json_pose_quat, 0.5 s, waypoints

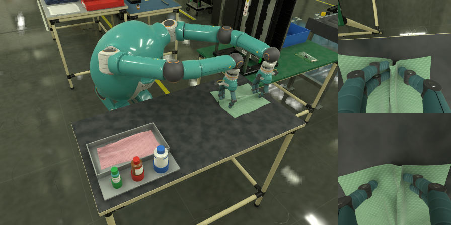R 569 84 17, -3 2 -100, -84 54 4, 56, tips 0 -42 145, 12 24 147, -12 37 147. L 682 243 17, -3 2 -100, 84 -54 -4, 14, tips 0 15 145, 12 -18 147, -12 -16 147. Base. Camera 918 -895 798, -44 61 -66, 81 59 1
{"right": {"position": [0.569, 0.084, 0.017], "rotation": [0.007, 0.480, -0.877, -0.016], "gripper": 0.056, "thumb": [0.000, -0.042, 0.145], "index": [0.012, 0.024, 0.147], "middle": [-0.012, 0.037, 0.147]}, "left": {"position": [0.682, 0.243, 0.017], "rotation": [0.017, -0.879, -0.477, 0.006], "gripper": 0.014, "thumb": [0.000, 0.015, 0.145], "index": [0.012, -0.018, 0.147], "middle": [-0.012, -0.016, 0.147]}, "base": [0.000, 0.000, 0.000]}

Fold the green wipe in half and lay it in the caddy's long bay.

{"right": {"position": [0.576, 0.080, 0.014], "rotation": [0.009, 0.479, -0.878, -0.018], "thumb": [0.000, -0.048, 0.145], "index": [0.012, 0.013, 0.147]}, "left": {"position": [0.686, 0.241, 0.014], "rotation": [0.016, -0.879, -0.477, 0.005], "gripper": 0.000, "thumb": [0.000, 0.006, 0.146], "index": [0.012, -0.007, 0.147], "middle": [-0.012, -0.005, 0.147]}}
